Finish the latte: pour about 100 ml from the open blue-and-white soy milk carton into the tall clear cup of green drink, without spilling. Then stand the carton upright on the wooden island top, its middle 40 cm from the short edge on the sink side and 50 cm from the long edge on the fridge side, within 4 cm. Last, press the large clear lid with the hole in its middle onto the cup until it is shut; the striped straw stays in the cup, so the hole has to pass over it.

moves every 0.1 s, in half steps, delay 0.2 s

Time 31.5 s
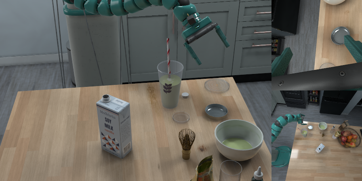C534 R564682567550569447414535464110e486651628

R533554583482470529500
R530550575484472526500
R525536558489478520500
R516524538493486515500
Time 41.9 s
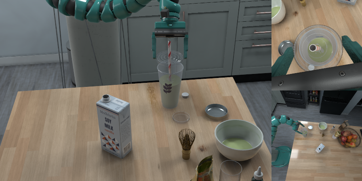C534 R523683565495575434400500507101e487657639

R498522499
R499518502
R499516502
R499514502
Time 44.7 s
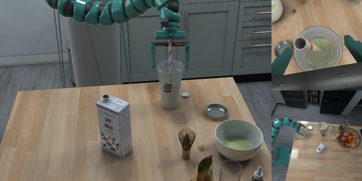C534 R523690563496575434400500506110e486662637

R500448526494500501500
R499434520493500502500
R500424516492500501500e513464516
R500422510490502500500e514464514
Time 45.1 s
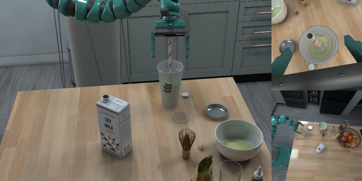C534 R524680568496573432400500506110e487658641

R500430510490502500500
R501446508492500501500
R499464507
R499480504
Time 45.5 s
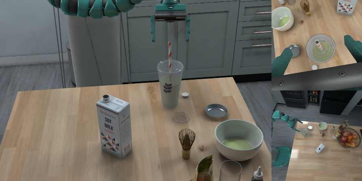C534 R524665570496568427400500506110e489651644

hold
hold
hold
hold
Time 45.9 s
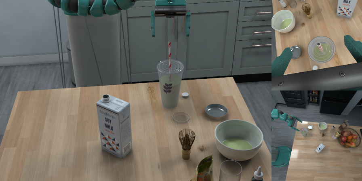C534 R524662570495567426400500506110e490648645

hold
hold
hold
hold
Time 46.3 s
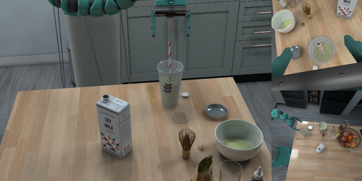C534 R524662570495567426400500506110e490648645

hold
hold
hold
hold
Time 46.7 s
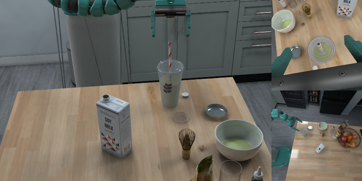C534 R524662570495567426400500506110e490648645

hold
hold
hold
hold
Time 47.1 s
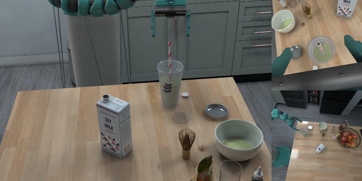C534 R524662570495567426400500506110e490648645

done
